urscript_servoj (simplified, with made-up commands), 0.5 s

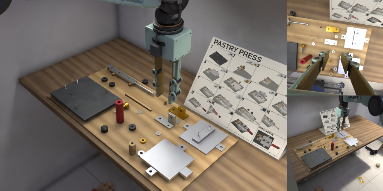R joints 16 63 45 1 70 -16, 1063 -287 191, 3 0 -100, -1 -100 0, 46. Torso joints 153. Base. Camera 382 -864 844, 56 57 -60, 71 -70 0
servoj([0.2739, 1.1033, 0.7871, 0.0102, 1.2188, -0.2722])
rq_move(188)
set_torso([0.153])
set_base([0.000, 0.000, 0.0000])

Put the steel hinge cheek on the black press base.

servoj([0.2529, 1.2292, 0.5982, 0.0118, 1.2477, -0.2522])
set_base([0.000, 0.000, 0.0001])
